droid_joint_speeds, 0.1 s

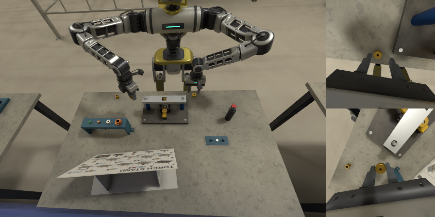R joints 107 52 -112 110 -83 79 -84, 421 -227 159, 0 0 -100, 66 75 0, 28. L joints 94 39 -117 128 -104 69 87, 307 129 59, 0 0 -100, -8 -100 0, 50. Torso joints 466. Base. Camera 915 9 800, -54 -8 -84, -4 100 -7

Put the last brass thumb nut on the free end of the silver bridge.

[-0.07, -0.19, 0.24, 0.02, 0.04, 0.12, -1.62, 1.00, -0.07, 0.07, -0.06, 0.01, -0.12, -0.04, 0.11, 0.55, 0.001, 0.000, 0.000, 0.00]
